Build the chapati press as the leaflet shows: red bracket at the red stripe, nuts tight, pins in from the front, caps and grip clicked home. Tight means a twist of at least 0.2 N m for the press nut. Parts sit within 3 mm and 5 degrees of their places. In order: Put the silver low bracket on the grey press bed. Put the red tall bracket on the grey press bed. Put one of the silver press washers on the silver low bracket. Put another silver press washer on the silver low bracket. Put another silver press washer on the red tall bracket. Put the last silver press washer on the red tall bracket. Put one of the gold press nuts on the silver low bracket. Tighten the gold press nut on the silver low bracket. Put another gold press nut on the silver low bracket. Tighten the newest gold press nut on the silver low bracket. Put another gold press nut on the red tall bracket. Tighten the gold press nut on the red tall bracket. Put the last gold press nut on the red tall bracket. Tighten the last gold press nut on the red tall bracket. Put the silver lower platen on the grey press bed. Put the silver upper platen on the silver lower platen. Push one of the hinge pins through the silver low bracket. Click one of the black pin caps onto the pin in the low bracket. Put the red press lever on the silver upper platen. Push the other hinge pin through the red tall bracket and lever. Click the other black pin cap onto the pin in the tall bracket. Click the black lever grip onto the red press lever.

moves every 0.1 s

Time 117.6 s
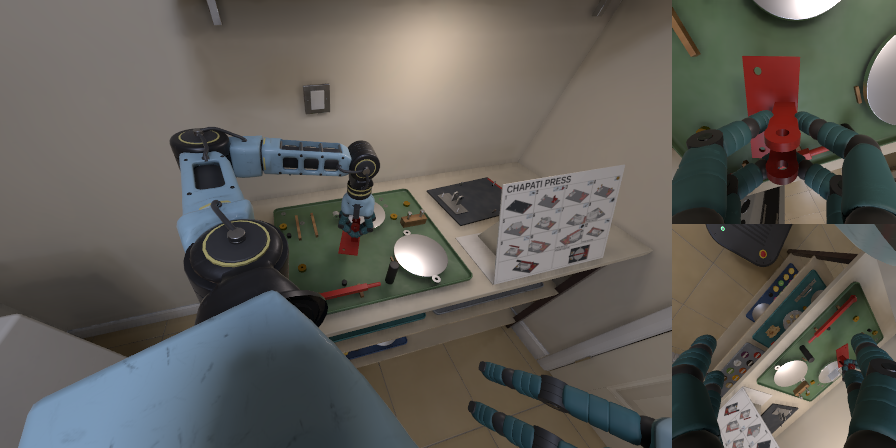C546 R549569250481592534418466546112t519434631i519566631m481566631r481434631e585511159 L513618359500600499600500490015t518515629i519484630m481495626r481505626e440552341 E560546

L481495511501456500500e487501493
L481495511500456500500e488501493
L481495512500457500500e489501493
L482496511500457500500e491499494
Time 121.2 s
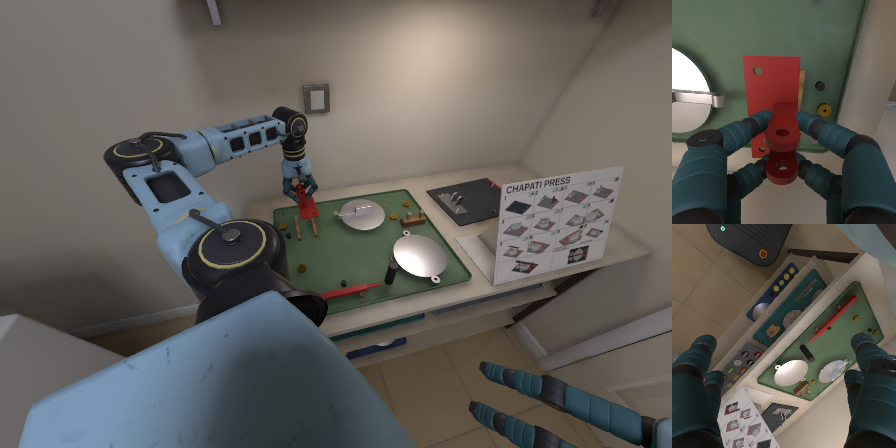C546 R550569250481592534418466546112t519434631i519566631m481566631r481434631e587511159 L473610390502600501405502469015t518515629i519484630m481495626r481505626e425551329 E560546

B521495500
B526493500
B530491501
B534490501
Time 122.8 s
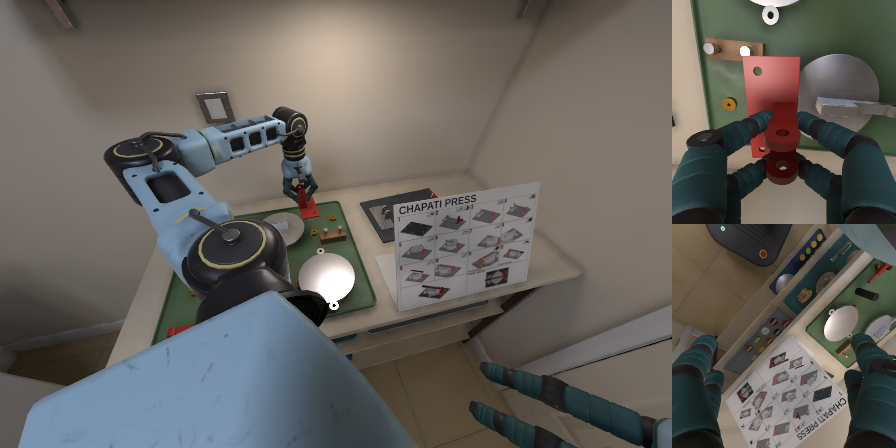C546 R550569250481592534418466546112t519434631i519566631m481566631r481434631e586511159 L472610390501600501405501469015t518515629i519484630m481495626r481505626e425550329 E560546

B570481500
B570481500
B569481501
B569481501
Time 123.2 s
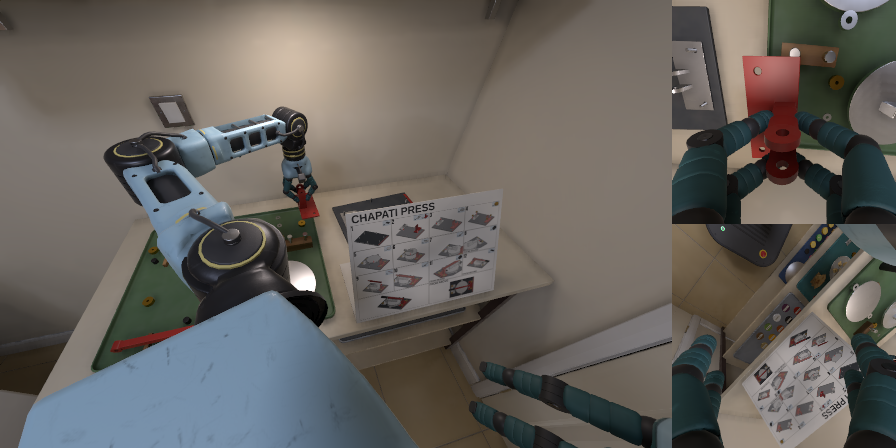C546 R550569250481592534418466546112t519434631i519566631m481566631r481434631e585511159 L472610390501600501405501469015t518515629i519484630m481495626r481505626e424550329 E560546

B568481501
B566482500
B564482501
B563483501
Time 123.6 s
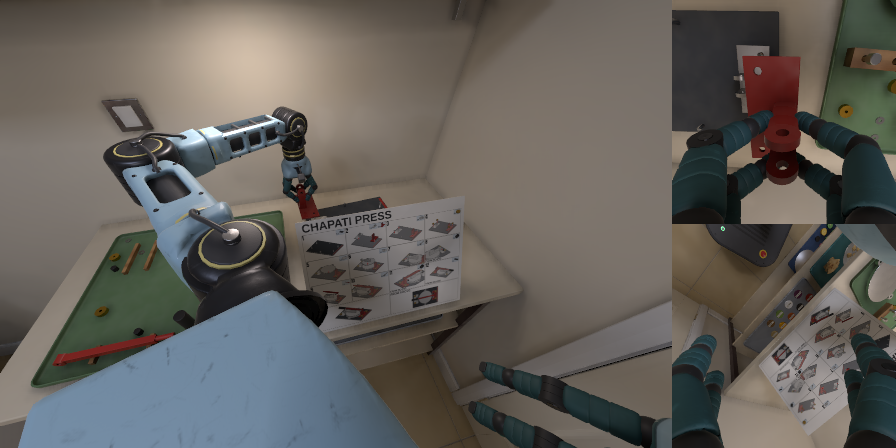C546 R549569250481592534418466546112t519434631i519566631m481566631r481434631e585511159 L472610390501600501405501469015t518515629i519484630m481495626r481505626e424550329 E560546

B560484501
B557485500
B553485500
B550486500
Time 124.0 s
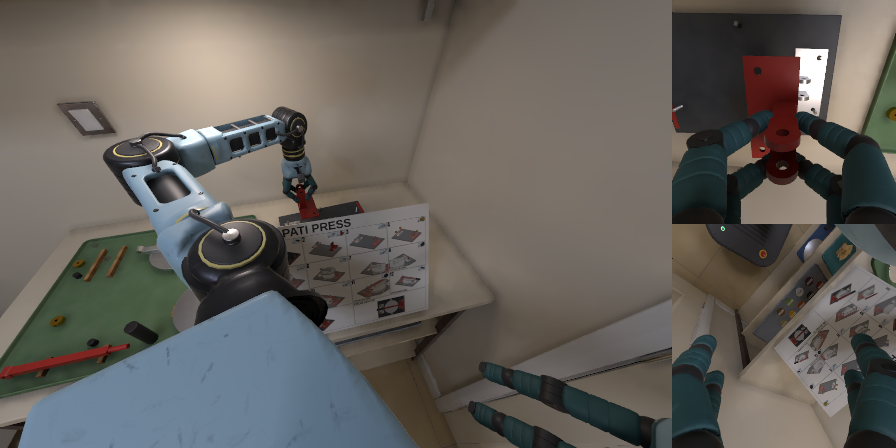C546 R549569250481592534418466546112t519434631i519566631m481566631r481434631e585511159 L472610390501600501405501469015t518515629i519484630m481495626r481505626e424550328 E560546

B546487500
B543489501
B538490501
B533491500
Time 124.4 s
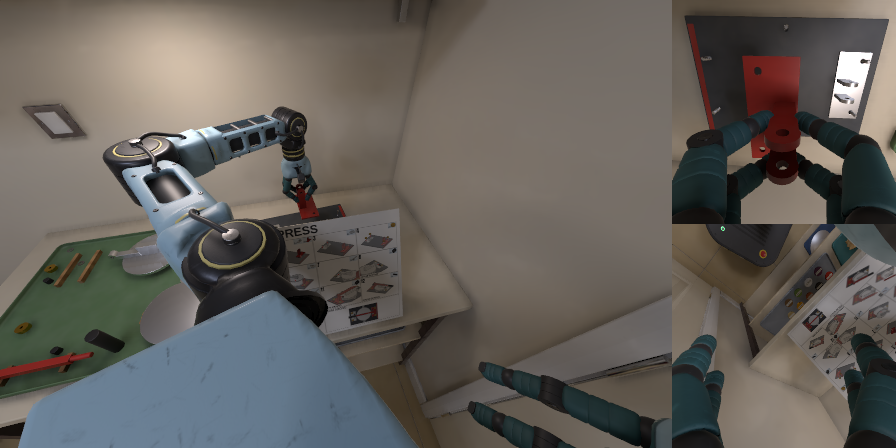C546 R549569250481592534418466546112t519434631i519566631m481566631r481434631e585511159 L472610390501600501405501469015t518515629i519484630m481495626r481505626e424550329 E560546

B528492500
B524493500
B519495500
B514496500
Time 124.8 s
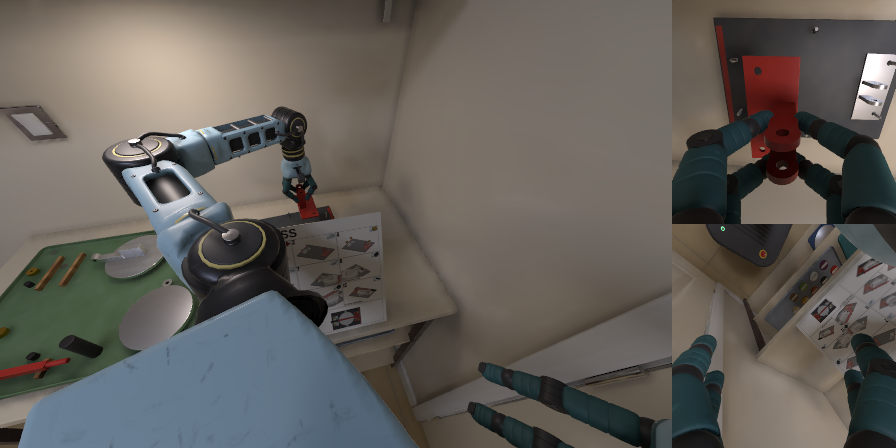C546 R549569250481592534418466546112t519434631i519566631m481566631r481434631e585511159 L472610390501600501405501469015t518515629i519484630m481495626r481505626e424550328 E560546

B508498500
hold
hold
hold
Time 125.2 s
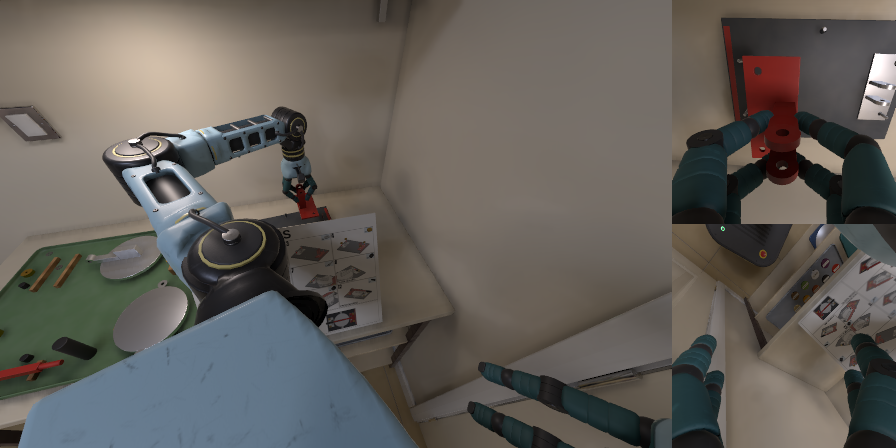C546 R549569250481592534418466546112t519434631i519566631m481566631r481434631e585511159 L472610390501600501405501469015t518515629i519484630m481495626r481505626e424550328 E560546

hold
Lt500474487i500543467
hold
hold
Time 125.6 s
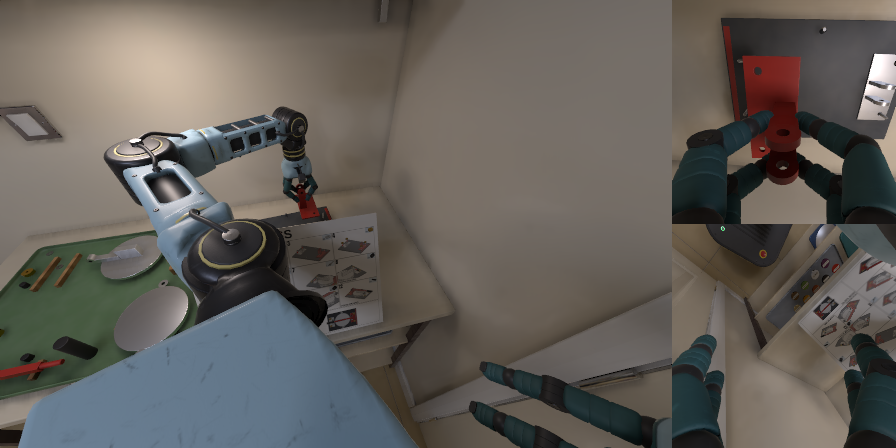C546 R550569250481592534418466546112t519434631i519566631m481566631r481434631e585511159 L472610390501600501405501469015t518516630i519484630m481495626r481505626e424550329 E560546

hold
hold
hold
hold
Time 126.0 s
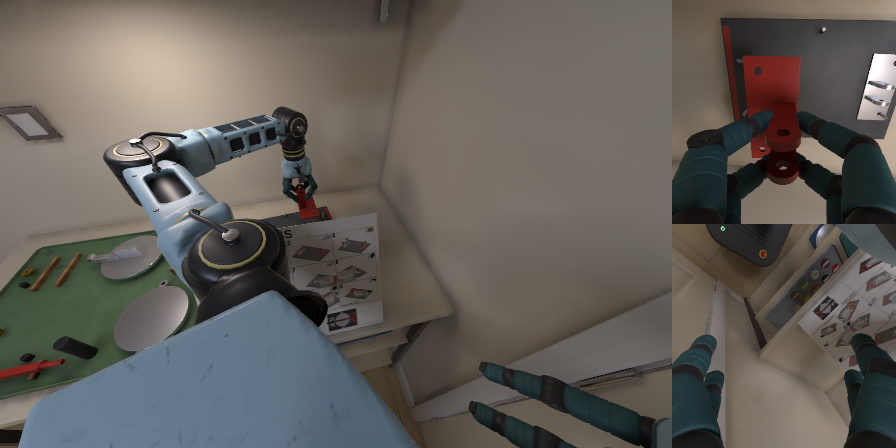C546 R550569250481592534418466546112t519434631i519566631m481566631r481434631e586511159 L472610390501600501405501469015t518516630i519485630m481495626r481505626e425550329 E560546

L512514501
L524530503501500499500
L532543504
L532544504
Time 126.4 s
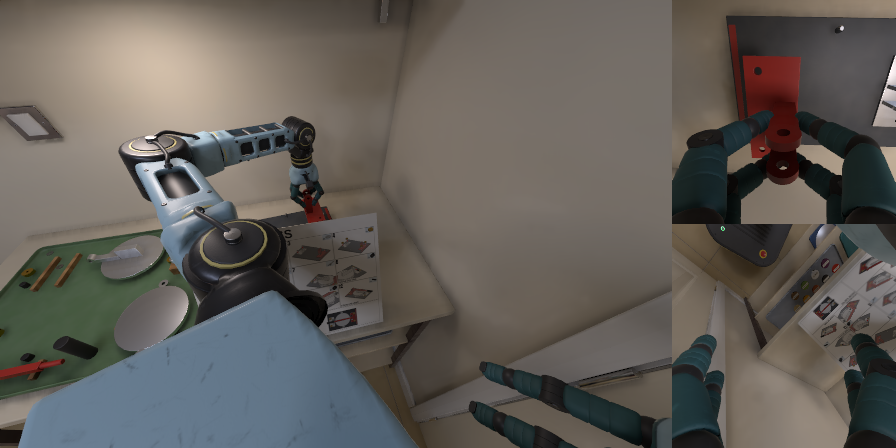C546 R550569250481592534418466546112t519434631i519566631m481566631r481434631e586511159 L478618391502600501405502469015t518516630i519485630m481495626r481505626e428551333 E560546

L523540502
L513533500
L504521499
L501510498
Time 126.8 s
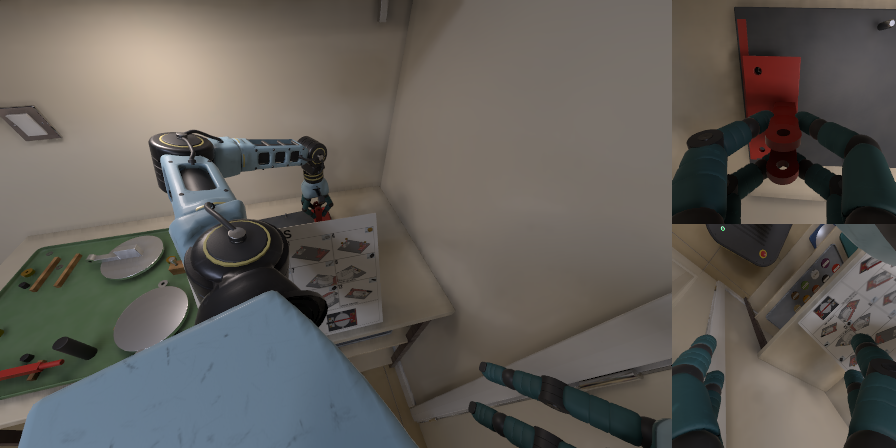C546 R549569250481592534418466546112t519434631i519566631m481566631r481434631e585511159 L484630392502600501405502469015t518516630i519485630m481495626r481505626e433552337 E560546

hold
hold
hold
hold
L500500499501500500500
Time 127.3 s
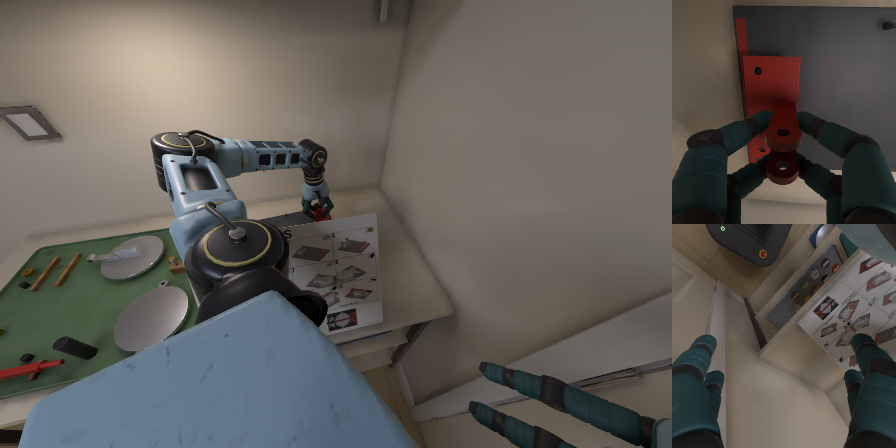C546 R550569250481592534418466546112t519434631i519566631m481566631r481434631e585511159 L484631392502600502405502469015t518516630i519485630m481495626r481505626e434552337 E560546

L500502499
L500504499
L500505499
L500505499
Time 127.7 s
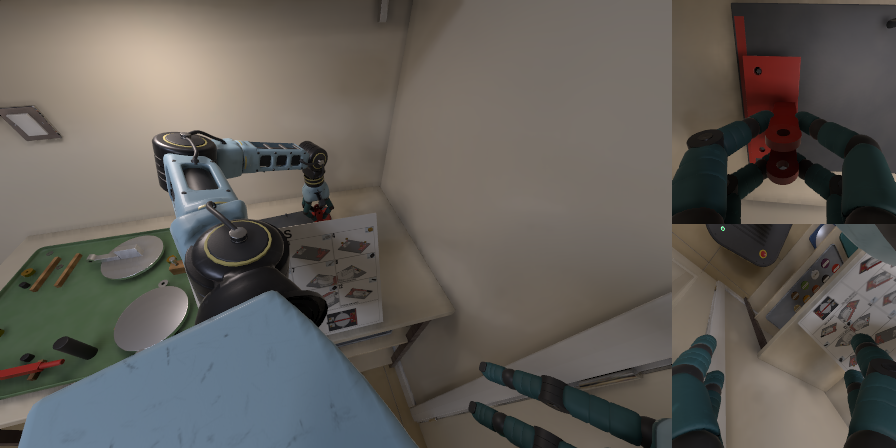C546 R550569250481592534418466546112t519434631i519566631m481566631r481434631e585511159 L484633392502600502405502469015t518516630i519485630m481495626r481505626e434552337 E560546

L499505499
L499505499
L499506499
L500506498
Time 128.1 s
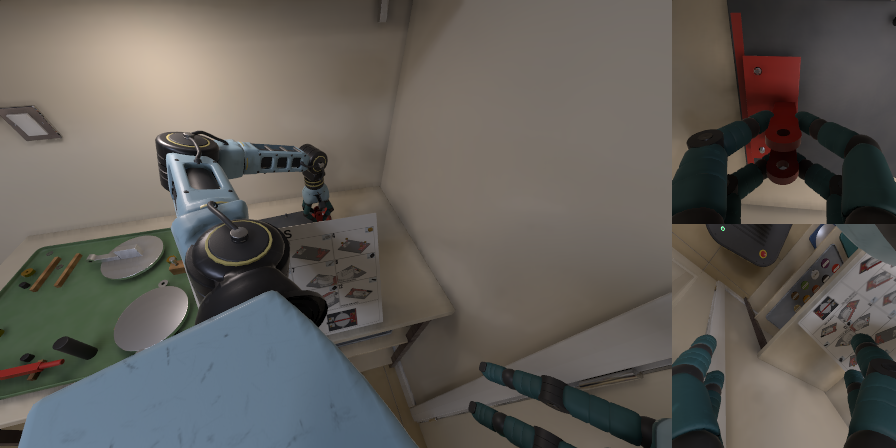C546 R550569250481592534418466546112t519434631i519566631m481566631r481434631e585511159 L484635392502600502405502469015t518516630i519485630m481495626r481505626e435552338 E560546

L500505498
L500505498
L500505499
L500505499
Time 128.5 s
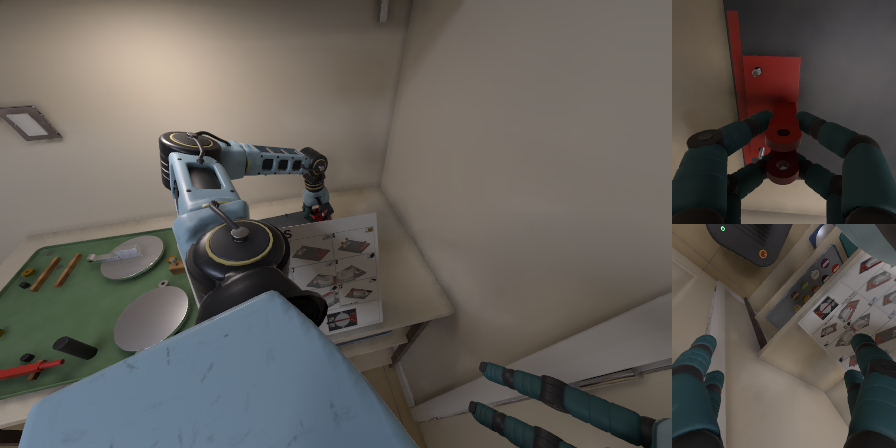C546 R550569250481592534418466546112t519434631i519566631m481566631r481434631e585511159 L484637392502600502405502469015t518516630i519485630m481495626r481505626e435552338 E560546

L500505499
hold
hold
L499498499
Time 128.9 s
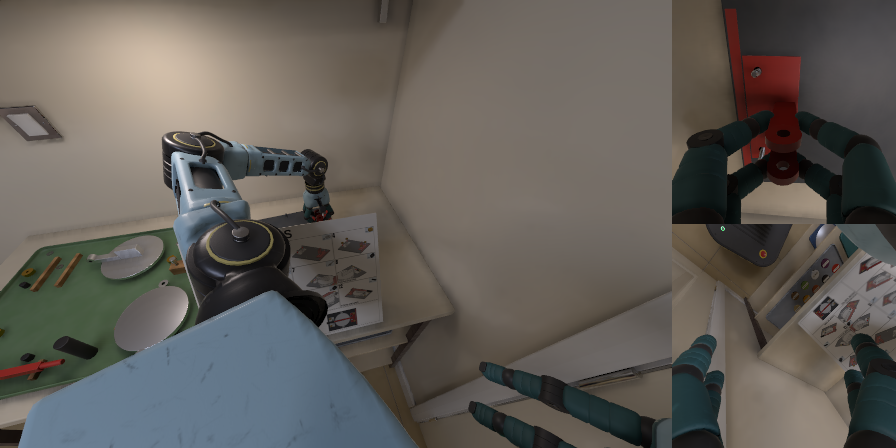C546 R550569250481592534418466546112t519434631i519566631m481566631r481434631e585511159 L484639392502600502405503469015t518516630i519485630m481495626r481505626e436553339 E560546

hold
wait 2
L500499498
hold
Lt500484494i500527485m500516490r500484490
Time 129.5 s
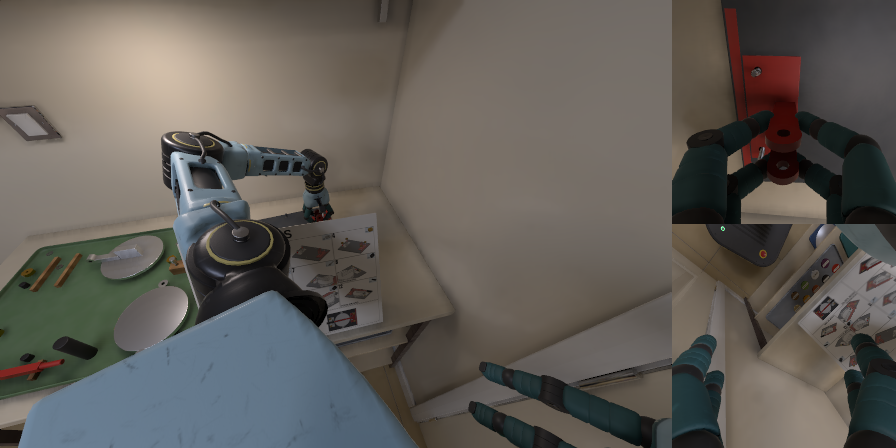C546 R550569250481592534418466546112t519434631i519566631m481566631r481434631e585511159 L484638392502600502405503469015t518516630i519485630m481495626r481505626e436553339 E560546

Lt500499499i500503499m500502499r500498499
Lt500502500i500498500m500498500r500502500
Lt500504500i500496500m500496500r500504500
Lt500509500i500491500m500488502r500512502
Lt500514501i500486500m500482504r500518504
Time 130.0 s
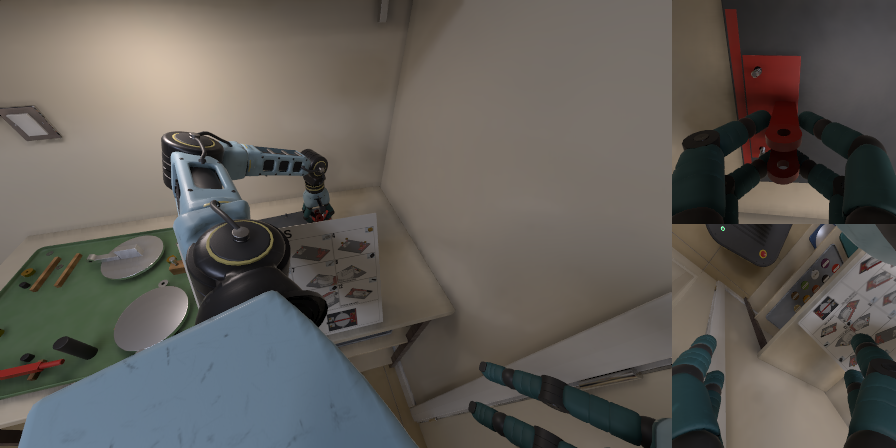C546 R550569250481592534418466546112t519434631i519566631m481566631r481434631e585511159 L484638392502600502405503469025t518521630i519480631m481490627r481510627e436553339 E560546

Lt500509501i500489500m500482504r500518504
L499499499i500494501m500486503r500514503
Li500498500
Lr500505501
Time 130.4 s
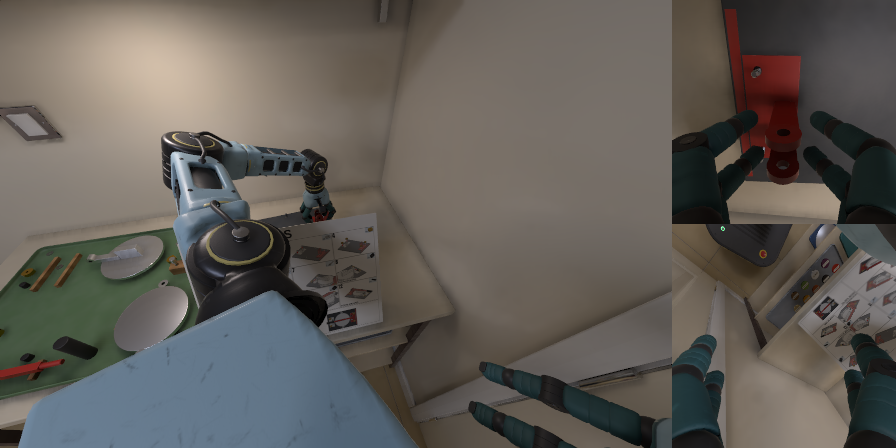C546 R550569250481592534418466546112t519434631i519566631m481566631r481434631e585511159 L484638392502600502405503469044t518530631i519470631m481473631r481527631e436553339 E560546

Lm500497500
hold
hold
L500483499
L500466499
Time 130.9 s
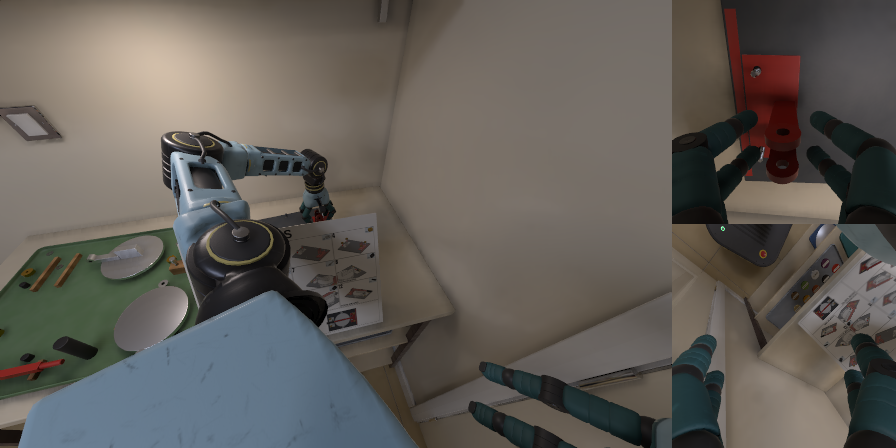C546 R550569250481592534418466546112t519434631i519566631m481566631r481434631e585511159 L484638392502600502405503469044t518530631i519470631m481470631r481530631e436552338 E560546

L500449499
L500445498
L500458498
hold
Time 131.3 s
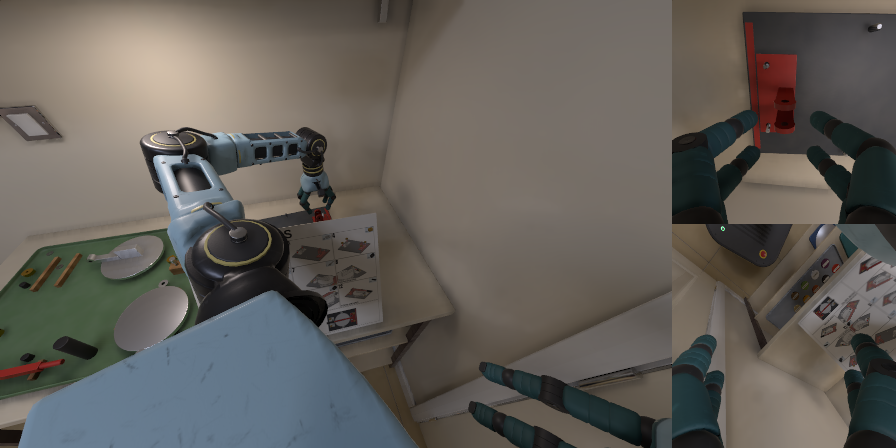C546 R550569250481592534418466546112t519434631i519566631m481566631r481434631e586511159 L484621392502600503405503469044t518530631i519470631m481470631r481530631e432551336 E560546

hold
hold
L499499499
hold
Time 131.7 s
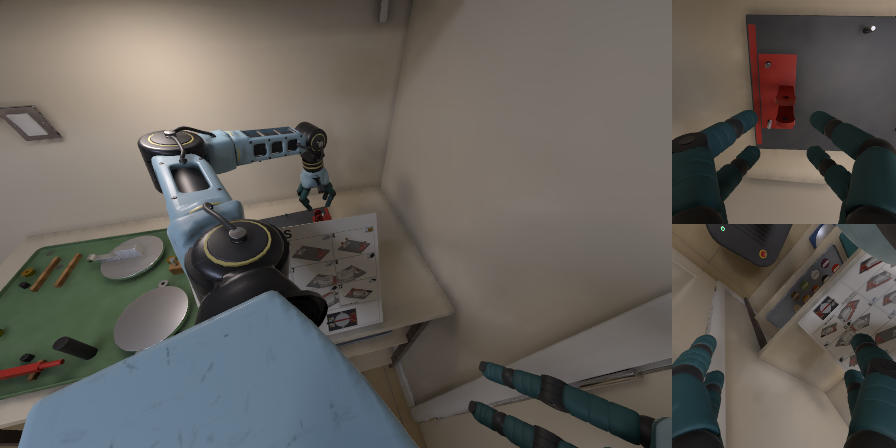C546 R550569250481592534418466546112t519434631i519566631m481566631r481434631e585511159 L484620392502600502405503469044t518530631i519470631m481470631r481530631e432550335 E560546

Lt500502501i500498501m500498501r500502501
Lt500511502i500490502m500490502r500511502
Lt500522502i500477502m500477502r500524502
Lt500531500i500469500m500469500r500531500
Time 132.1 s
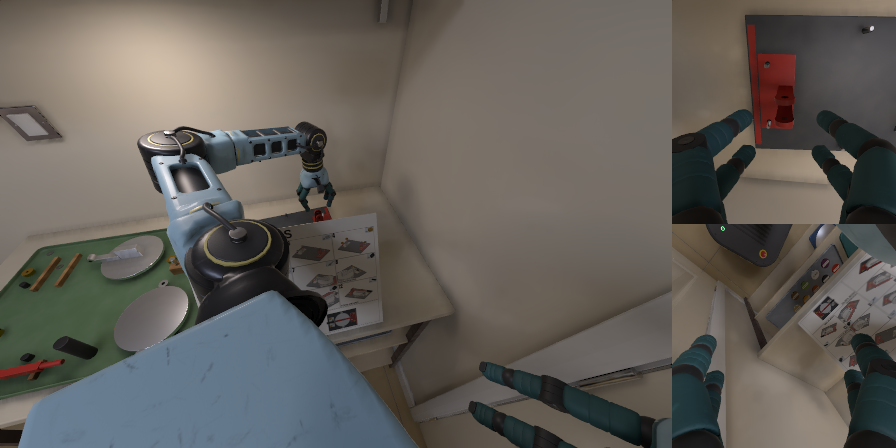C546 R550569250481592534418466546112t519434631i519566631m481566631r481434631e585511159 L484620392502600502405503469063t518540633i519461633m481461633r481539633e432550336 E560546

Li500473498m500473498r500527497
Lt500516497r500517497
hold
hold
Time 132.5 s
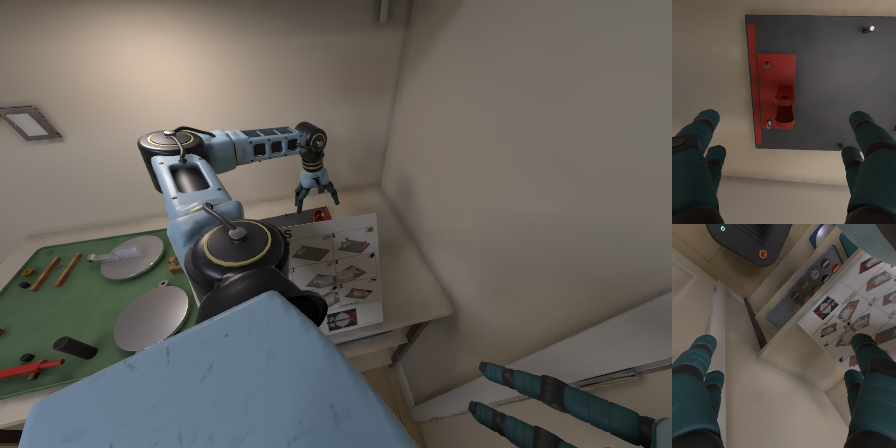C546 R550569250481592534418466546112t519434631i519566631m481566631r481434631e585511159 L484620392502600502405503469112t518565631i519436631m481436631r481565631e432550336 E560546

hold
L492487501500514500500t501487500i500512500m500512500r500488500
L484475502500528500500
L477466504500539500500t500488500i500512500m500512500r500489500e490500492
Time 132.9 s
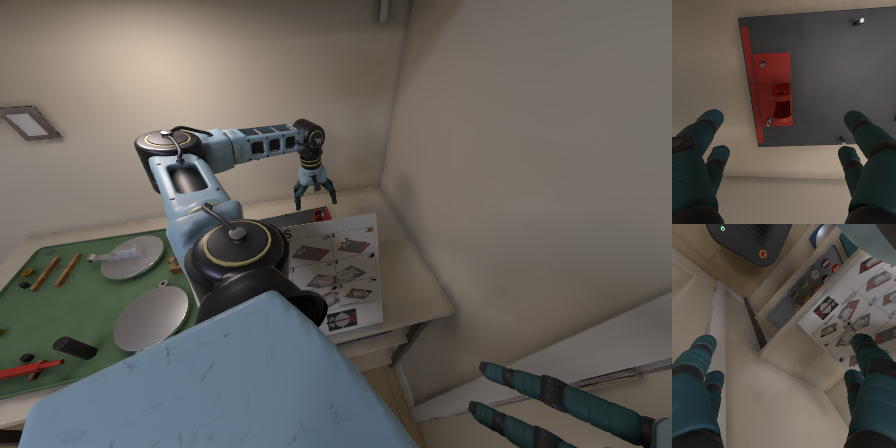C546 R550569250481592534418466546112t519434631i519566631m481566631r481434631e585511159 L482617393502600502402503482098t519556631i519443632m481443632r481558632e430550335 E560546

L474467504500543501500t500489500i500511500m500511500r500490500
L473471505500543501500t500488496i500511498m500511498r500489499
L473476505500544501500t500488491i500511493m500511493r500489495
L473481506500543501500t500484484i500512487m500512487r500489489
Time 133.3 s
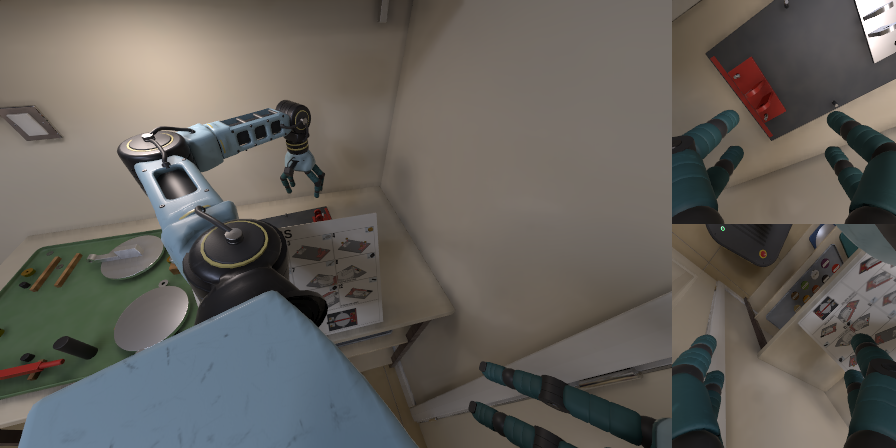C546 R550569250481592534418466546112t519434631i519566631m481566631r481434631e586511159 L474607395503600501405502531071t519542628i519456630m481456630r481545630e428550332 E560546

L473486506500544501500t500485484i500516483m500516483r500483482
L473491506500543501500t500488487i500514485m500514485r500485484e497503498
L473496506500543501500t500491492i500511489m500511489r500488488
L472502506500543501500t500492496i500509493m500509493r500491492
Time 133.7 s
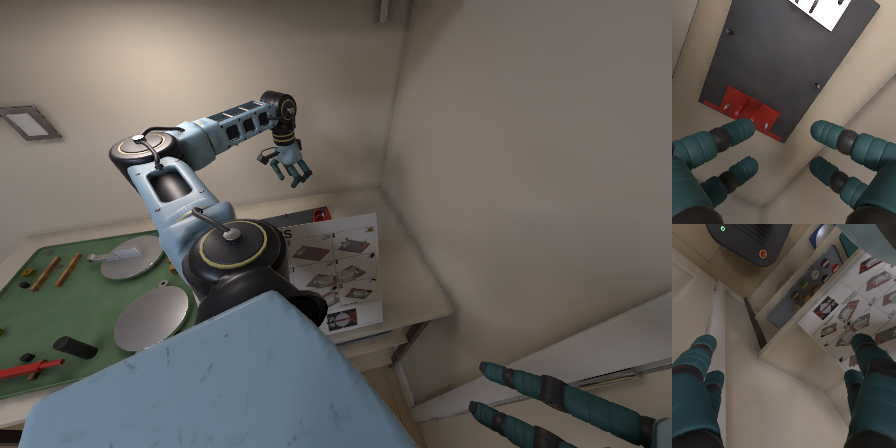C546 R550569250481592534418466546112t519434631i519566631m481566631r481434631e586511159 L465603397502600499431502573038t519526611i519472613m481472613r481528613e426550330 E560546

L472507506501544501500t500490498i500508496m500508496r500492495
L472512506501544501500t500495500i500510498m500510498r500491498
L473516507501544501500t500495500i500506499m500506499r500494499
L473522507501543501500i500505500m500505500r500495500
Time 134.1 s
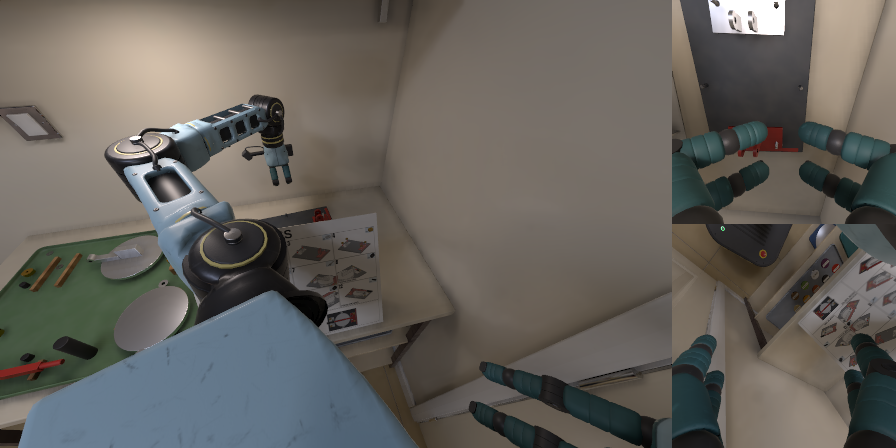C546 R550569250481592534418466546112t519434631i519566631m481566631r481434631e586511159 L455607399501600499475501597020t519518609i519482609m481482609r481519609e425550329 E560546

L473526507501543501500t500498499i500502499m500502499r500498499e499504499
L473531507501544500500t500495497i500508496m500508496r500492496e500506500
L474532507501542500500t500498499i500503499m500503499r500497499e502507503
L481524505501530500500t500496498i500506497m500506497r500493497
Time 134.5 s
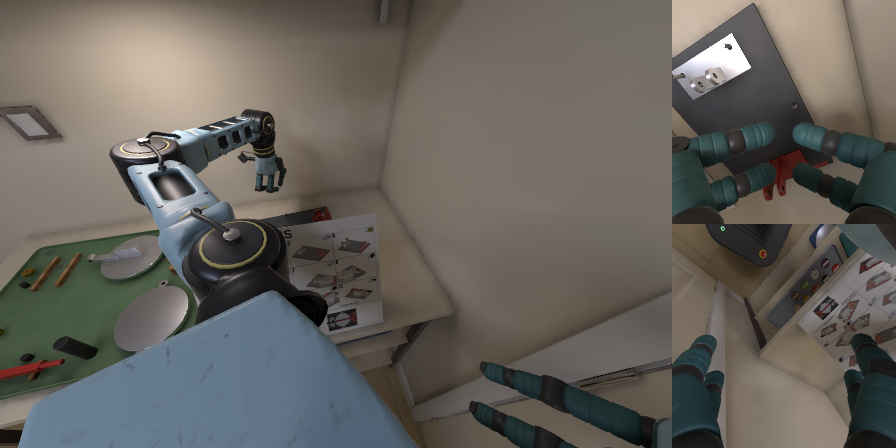C546 R550569250481592534418466546112t519434631i519566631m481566631r481434631e586511159 L447617402500600499525501597010t519513607i519487607m481487607r481514607e426551330 E560546

Lt500502502i500497502m500497502r500502502
Li500497502m500497502
Lt500503502
hold
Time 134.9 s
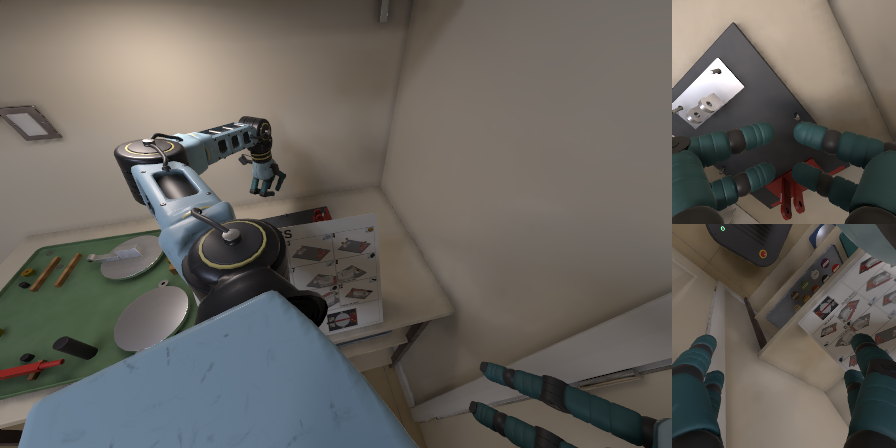C546 R550569250481592534418466546112t519434631i519566631m481566631r481434631e586511159 L444620403500600499538501592014t519515609i519485608m481485608r481515608e426552330 E560546

hold
B498501500
B491502500
B480505499
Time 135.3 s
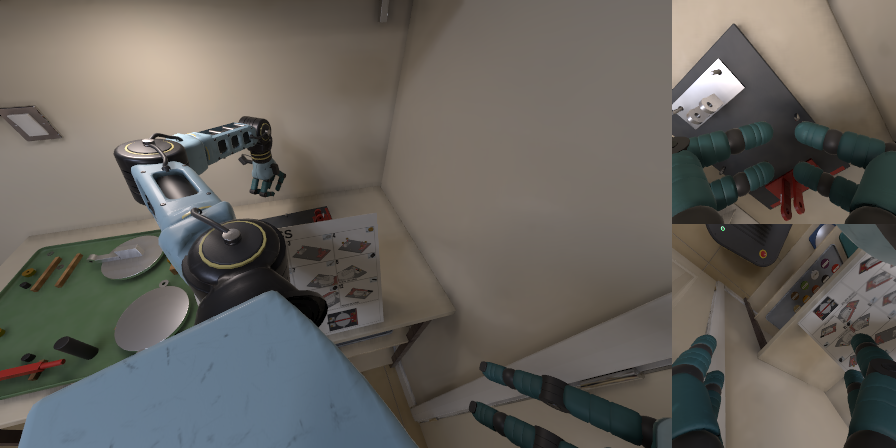C546 R549569250481592534418466546112t519434631i519566631m481566631r481434631e585511159 L444620403500600499538501592015t519515609i519485609m481485609r481515609e425551330 E560546

B469508499
B459511499
B451513499
B443514499
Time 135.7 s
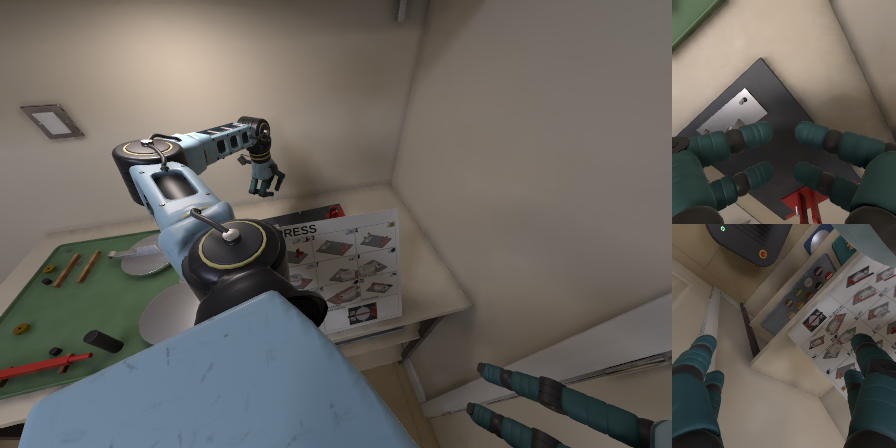C546 R549569250481592534418466546112t519434631i519566631m481566631r481434631e585511159 L443620403500600500538500593015t519515609i519485609m481485609r481515609e425551330 E560546

B438516499
B434517498
B432518498
B431517498
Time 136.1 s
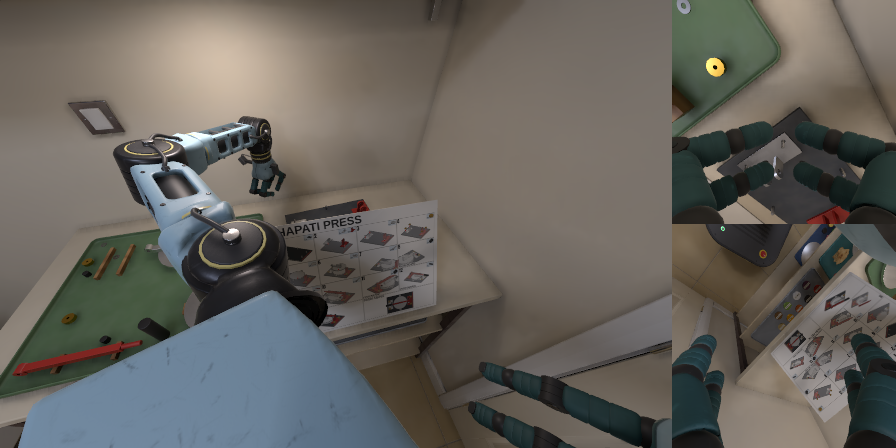C546 R549569250481592534418466546112t519434631i519566631m481566631r481434631e585511159 L444620403500600499538500592015t519515609i519485609m481485609r481515609e425551330 E560546

B432517499
B436517498
B441516498
B448514498
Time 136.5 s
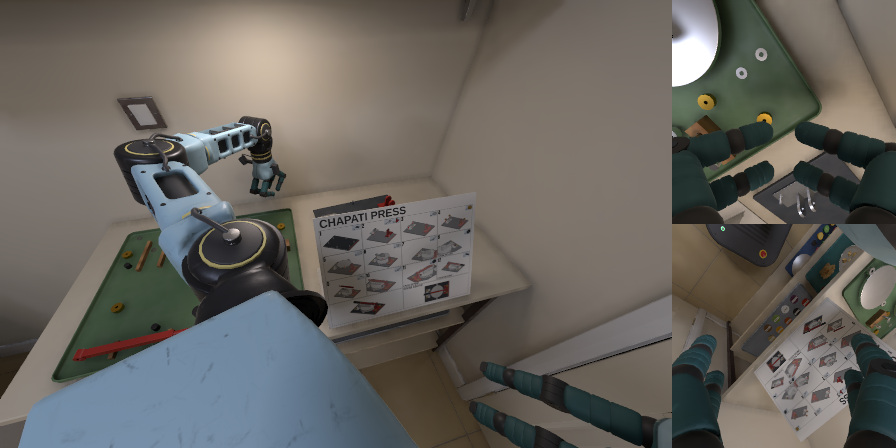C546 R550568250481592534418466546112t519434631i519566631m481566631r481434631e587512160 L444620403500600500538500592015t519515609i519485609m481485609r481515609e427552330 E560546

B455511499
B465509500
B475506500
B486504500
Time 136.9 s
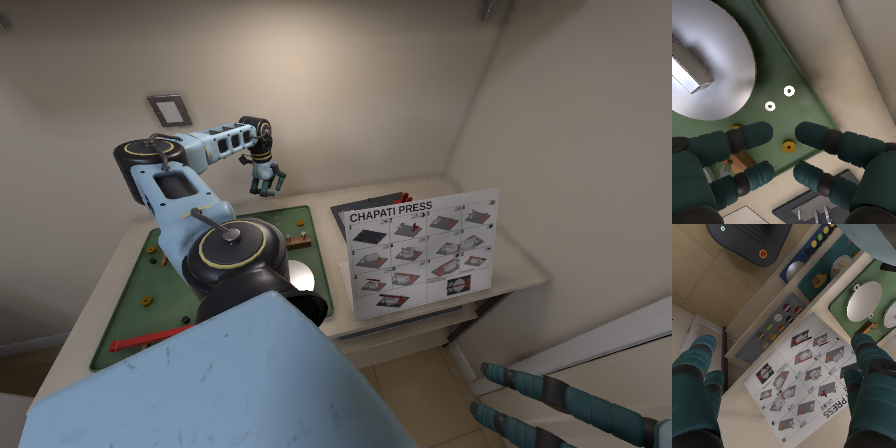C546 R550568250481592534418466546112t519434631i519566631m481566631r481434631e587512160 L445620403500600500538500592015t519515609i519485609m481485609r481515609e427552330 E560546

hold
hold
L502500500
hold
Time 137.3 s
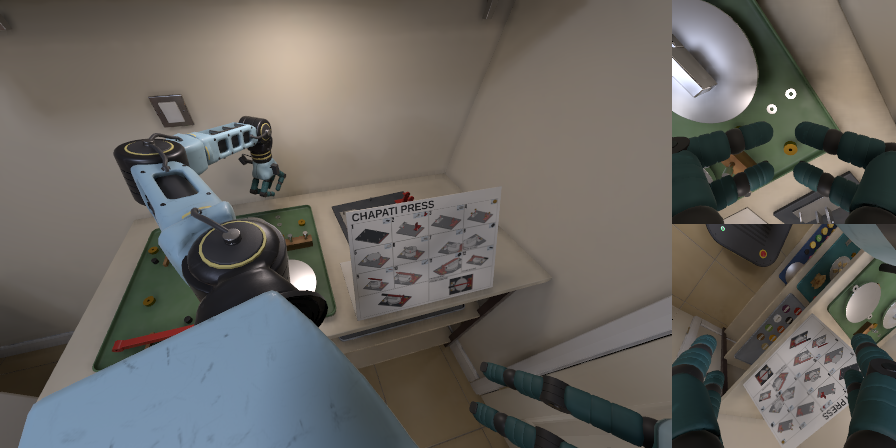C546 R550569250481592534418466546112t519434631i519566631m481566631r481434631e585511159 L444620403500600499538501592015t519515609i519485609m481485609r481515609e425551330 E560546

hold
hold
hold
hold
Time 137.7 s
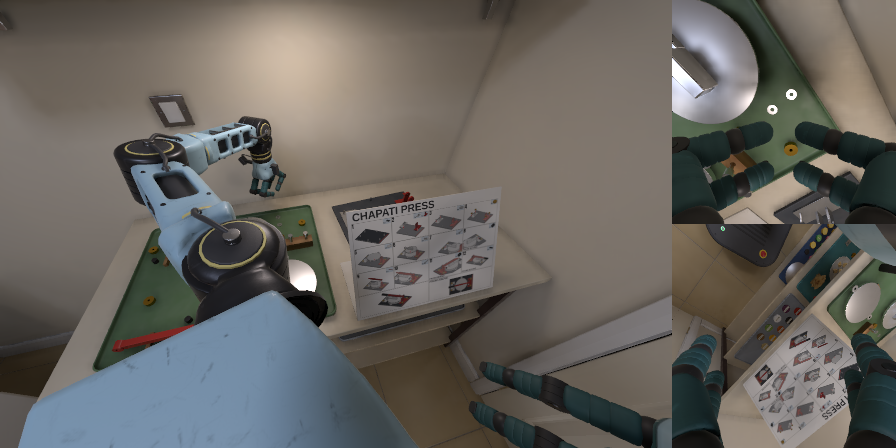C546 R550569250481592534418466546112t519434631i519566631m481566631r481434631e586511159 L444620403500600500538500593015t519515609i519485609m481485609r481515609e426552330 E560546

L506517501
L510536503
L511551504
L508556503501500500500
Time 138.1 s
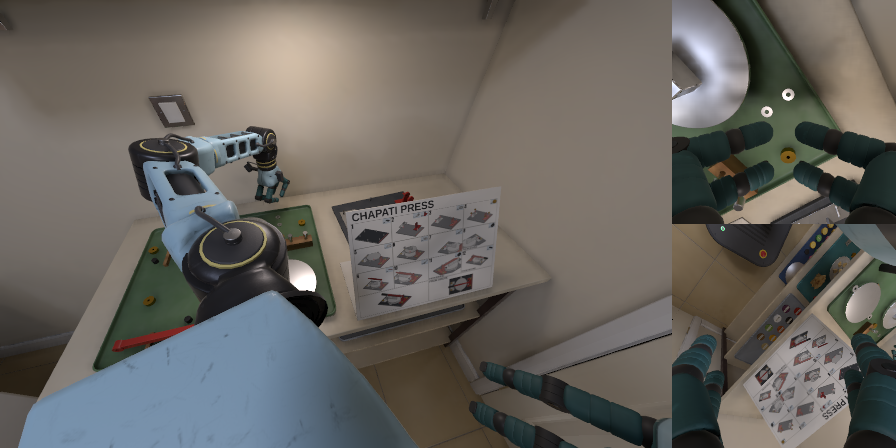C546 R550569250481592534418466546112t519434631i519566631m481566631r481434631e586511159 L447629404500600499538501592015t519515609i519484609m481484609r481516609e429553333 E560546

L504556501
L501553499
L499542498
L499530499
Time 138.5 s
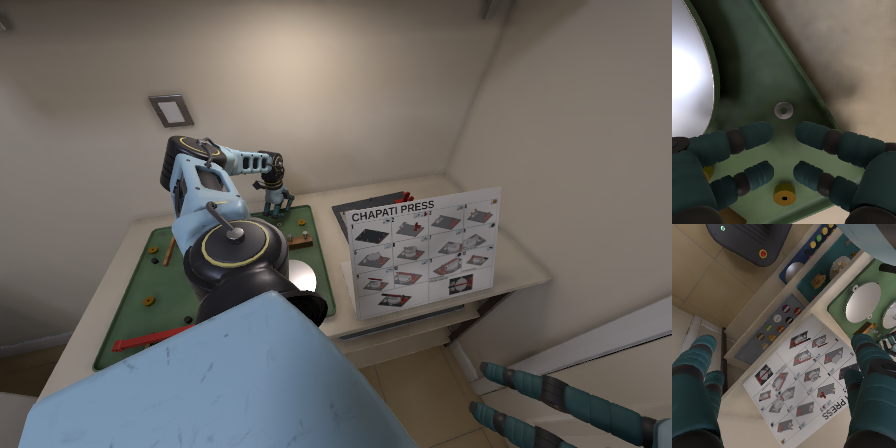C546 R550569250481592534418466546112t519434631i519566631m481566631r481434631e586511159 L448648405500600499538501593015t519515609i519484609m481484609r481516609e436555339 E560546

L499516499
hold
L499501499
hold
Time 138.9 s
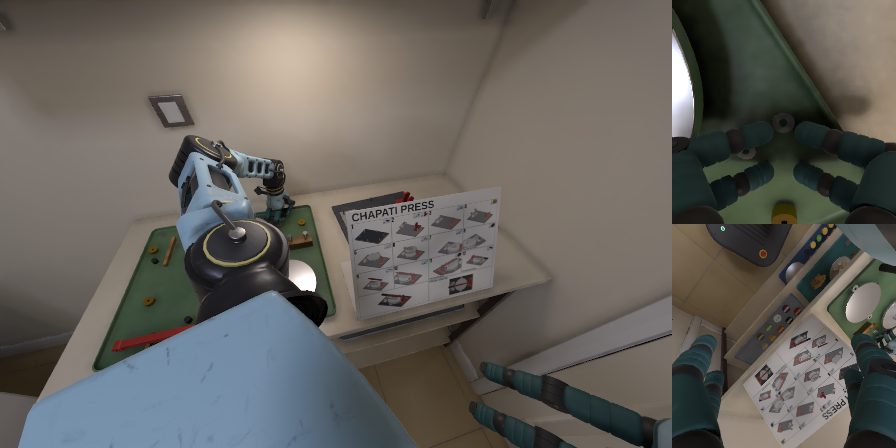C546 R550569250481592534418466546112t519434631i519566631m481566631r481434631e586511159 L448652405500600500538500592015t519515609i519484609m481484609r481516609e439556340 E560546

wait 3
L500501498
L500502498
L500503498
L500504498
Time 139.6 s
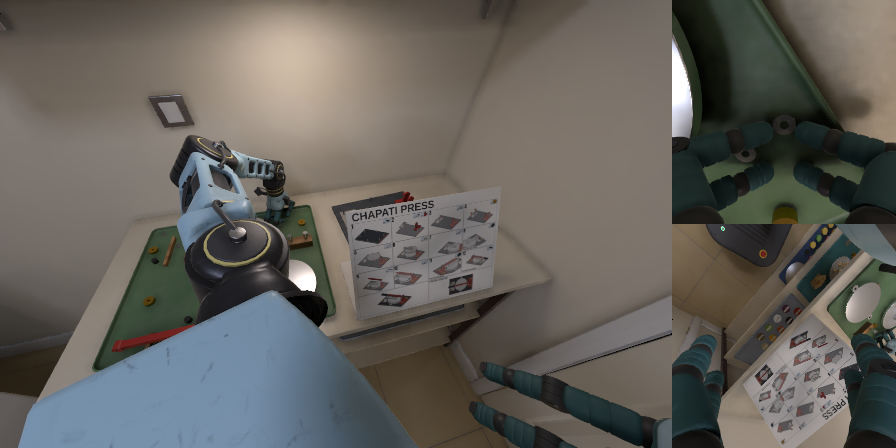C546 R550569250481592534418466546112t519434631i519566631m481566631r481434631e586511159 L448653405500600500538500592015t519515609i519484609m481484609r481516609e439556341 E560546

L500504498
L500503498
L500499499
hold
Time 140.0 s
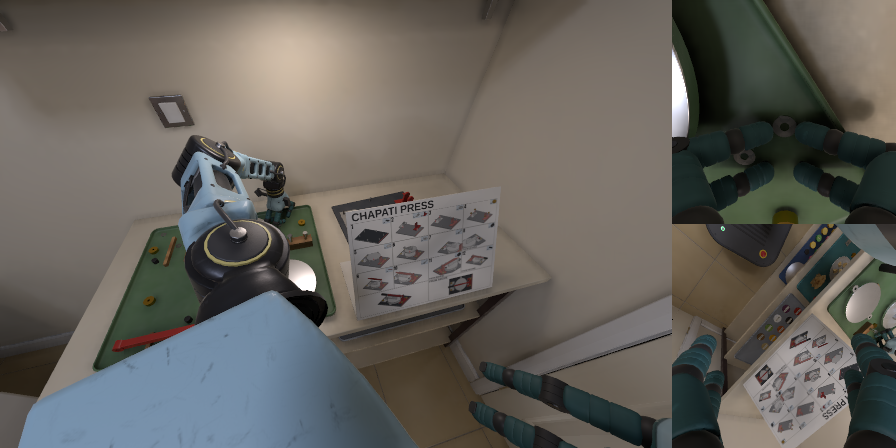C546 R550569250481592534418466546112t519434631i519566631m481566631r481434631e585511160 L447654405500600500538500592015t519515609i519485609m481485609r481516609e440556341 E560546

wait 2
Lt500501501
hold
L500499498t500496500i500505500m500505500r500495500
Lt500495500
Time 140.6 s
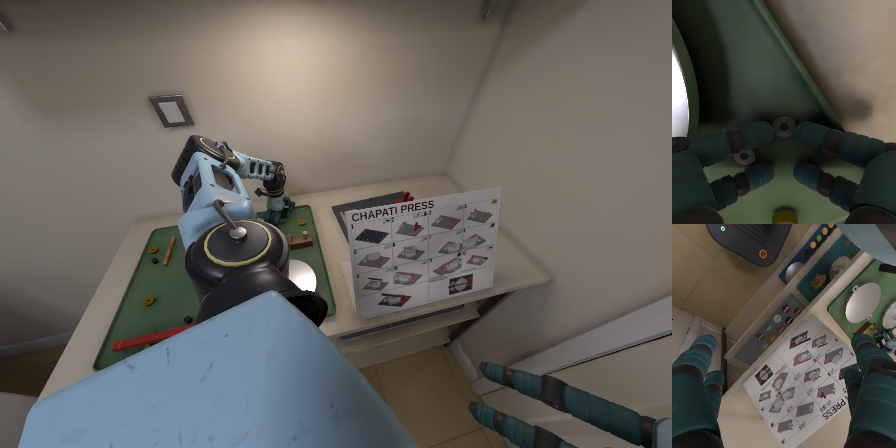C546 R550569250481592534418466546112t519434631i519566631m481566631r481434631e586511159 L448653405500600500538500593014t519515609i519485609m481485609r481515609e440556341 E560546

Lt500495500
Lt500495500i500505500m500505500r500495500
Lt500501500i500500501m500505500r500495500
Lt500500499i500500499
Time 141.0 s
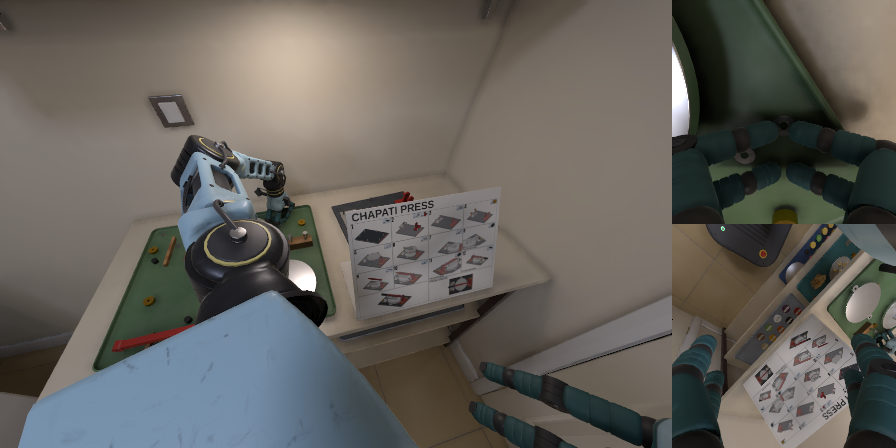C546 R550569250481592534418466546112t519434631i519566631m481566631r481434631e585511159 L448653405500600500538500592007t519511610i519488610m481491609r481509609e439556341 E560546

Lt500500499i500500499m500505500r500495500
Lt500497499i500503499m500501499r500499499
Lt500496498i500505497m500502497r500498497
Lm500502497
